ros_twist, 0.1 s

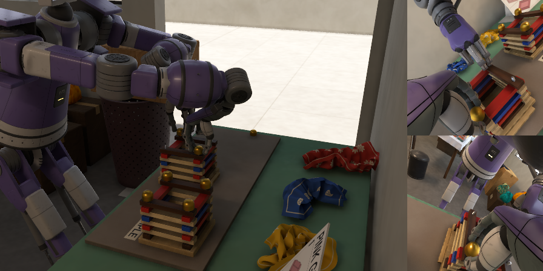R 517 -23 140, 0 2 -100, -97 26 1, 27, tips 15 26 124, 24 68 126, 7 68 125, -10 41 62. L 413 77 141, 0 0 -100, -96 26 0, 27, tips 15 -26 124, 23 -68 125, 6 -68 125, -10 -41 63. Base. Camera 922 -1007 634, -34 85 -39, 93 37 1

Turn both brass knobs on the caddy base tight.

right_twist: {linear: {x: 0.000, y: 0.000, z: 0.000}, angular: {x: -0.02, y: -0.01, z: 0.09}}
right_gripper: {position: 0.027}
right_thumb: {thumb_x: 0.000, thumb_y: 0.000, thumb_z: 0.000}
right_index: {index_x: 0.000, index_y: 0.000, index_z: 0.000}
right_middle: {middle_x: 0.000, middle_y: 0.000, middle_z: 0.000}
right_ring: {ring_x: 0.000, ring_y: 0.000, ring_z: 0.000}
left_twist: {linear: {x: 0.005, y: -0.003, z: -0.002}, angular: {x: 0.00, y: 0.02, z: 0.08}}
left_gripper: {position: 0.027}
left_thumb: {thumb_x: 0.000, thumb_y: 0.000, thumb_z: 0.000}
left_index: {index_x: 0.000, index_y: 0.000, index_z: 0.000}
left_middle: {middle_x: 0.000, middle_y: 0.000, middle_z: 0.000}
left_ring: {ring_x: 0.000, ring_y: 0.001, ring_z: 0.011}
cmd_vel: {linear: {x: 0.000, y: 0.000}, angular: {z: 0.00}}
